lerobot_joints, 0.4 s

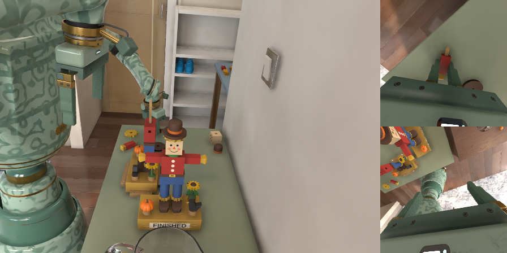R joints 124 57 -94 121 -107 125 -159, 361 -243 394, -9 0 -100, 0 -100 0, 110. L joints 38 63 -66 112 73 -87 -54, 372 338 15, 10 9 -99, 76 -65 1, 19. Torso joints 340. Base. Camera 604 -717 635, -7 88 -48, 99 12 8
{"right_j1.pos": 124.5, "right_j2.pos": 57.2, "right_j3.pos": -94.1, "right_j4.pos": 120.9, "right_j5.pos": -106.6, "right_j6.pos": 125.5, "right_j7.pos": -158.5, "right_grip.pos": 100, "left_j1.pos": 37.6, "left_j2.pos": 63.0, "left_j3.pos": -65.6, "left_j4.pos": 112.5, "left_j5.pos": 72.5, "left_j6.pos": -87.1, "left_j7.pos": -53.7, "left_grip.pos": 17, "t1.pos": 339.9, "forward.pos": 0.0, "left.pos": 0.0, "turn_left.pos": 0.0}

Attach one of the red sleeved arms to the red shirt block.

{"right_j1.pos": 124.5, "right_j2.pos": 57.3, "right_j3.pos": -94.1, "right_j4.pos": 120.9, "right_j5.pos": -106.6, "right_j6.pos": 125.5, "right_j7.pos": -158.5, "right_grip.pos": 100, "left_j1.pos": 38.9, "left_j2.pos": 64.2, "left_j3.pos": -65.1, "left_j4.pos": 114.8, "left_j5.pos": 74.9, "left_j6.pos": -89.2, "left_j7.pos": -52.9, "left_grip.pos": 11, "t1.pos": 339.9, "forward.pos": 0.0, "left.pos": -0.1, "turn_left.pos": 0.0}
